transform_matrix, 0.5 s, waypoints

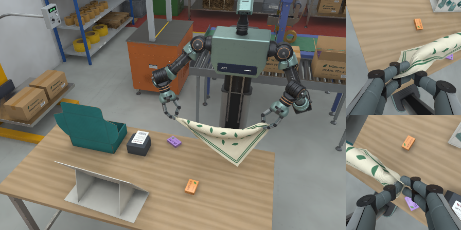R 487 -284 321, 26 37 -89, 51 -84 -20, 0, tips 0 -10 145, 12 2 146, -12 4 147. L 455 200 321, 31 -43 -85, -37 -87 31, 0, tips 0 15 144, 12 3 146, -12 7 144. Base. Camera 1653 99 1297, -74 -25 -62, -29 96 -4
right matrix: 0.819 0.513 0.256 0.487 0.408 -0.836 0.368 -0.284 0.403 -0.197 -0.894 0.321; gripper: 0.000; thumb: 0.000 -0.010 0.145; index: 0.012 0.002 0.146; middle: -0.012 0.004 0.147
left matrix: 0.874 -0.375 0.311 0.455 -0.222 -0.875 -0.431 0.200 0.433 0.308 -0.847 0.321; gripper: 0.000; thumb: 0.000 0.015 0.144; index: 0.012 0.003 0.146; middle: -0.012 0.007 0.144
base: 0.000 0.000 0.000

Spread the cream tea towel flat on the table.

right matrix: 0.789 0.612 -0.056 0.425 0.565 -0.687 0.457 -0.328 0.241 -0.392 -0.888 0.299; thumb: 0.000 0.002 0.140; index: 0.012 -0.005 0.142; middle: -0.012 -0.005 0.142
left matrix: 0.952 -0.305 0.009 0.358 -0.236 -0.755 -0.612 0.154 0.193 0.580 -0.791 0.299; thumb: 0.000 0.009 0.142; index: 0.012 0.008 0.142; middle: -0.012 0.009 0.142
